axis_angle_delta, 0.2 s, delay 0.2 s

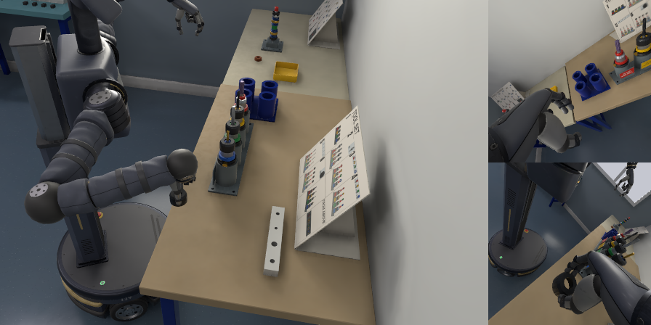R 224 -429 136, 0 -1 -100, 15 99 -1, 42, tips 15 18 124, 24 74 126, 6 75 125, -10 42 56, -22 42 51. L 419 299 303, 0 0 -100, -96 26 0, 46, tips 15 -16 124, 24 -77 125, 6 -78 125, -10 -40 66, -21 -39 59. Base. Camera 108 -1230 937, 28 71 -65, 95 -31 6

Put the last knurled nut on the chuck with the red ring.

right position: 3.7 8.5 3.1; rotation: 0.07 0.01 1.00 6.2; gripper: 2.8; thumb: 0.2 2.3 -0.5; index: -0.2 -1.2 -0.2; middle: 0.0 -1.2 -0.3; ring: 0.0 0.0 0.0; little: 0.1 -0.1 0.1
left position: 0.0 0.0 0.0; gripper: 4.7; thumb: 0.0 0.0 0.0; index: 0.0 0.0 0.0; middle: 0.0 0.0 0.0; little: 0.1 0.0 0.0
base: 0.0 0.0 0.0
